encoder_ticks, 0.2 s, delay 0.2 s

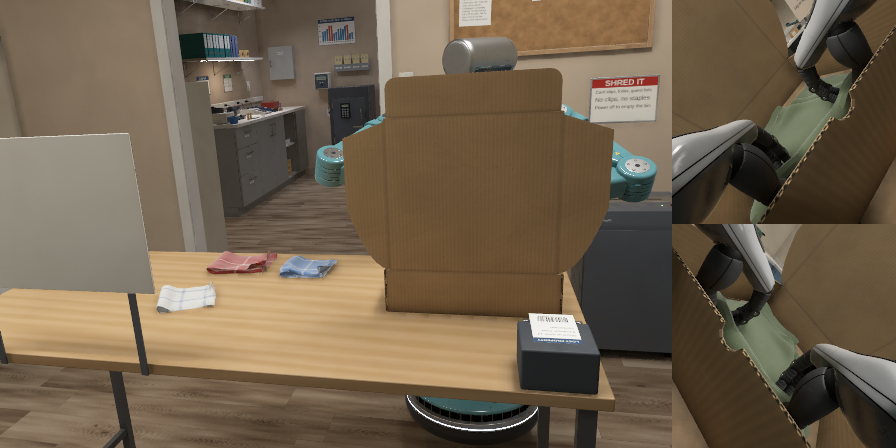R joints 88 31 -106 130 21 -84 94, 439 -62 35, 16 0 -99, 96 25 15, 17, tips 15 31 124, 21 63 125, 4 63 125. L joints 71 38 -88 132 17 -85 77, 440 83 36, 15 0 -99, -95 27 -15, 18, tips 15 -30 124, 21 -63 125, 4 -63 125. Torso joints 257. Base. Camera 1853 14 536, -93 -24 -27, -23 97 -7
3048,2404,839,3531,2292,1098,3120,17,15,31,124,21,63,125,4,63,125,2853,2485,1043,3552,2247,1084,2928,18,15,-30,124,21,-63,125,4,-63,125,257,0,0,2048

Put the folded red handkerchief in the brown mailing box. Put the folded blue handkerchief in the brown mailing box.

3062,2404,857,3559,2317,1071,3118,32,15,21,124,21,73,125,4,73,125,2865,2482,1058,3578,2268,1053,2928,33,15,-21,124,21,-73,125,4,-73,125,257,0,0,2048
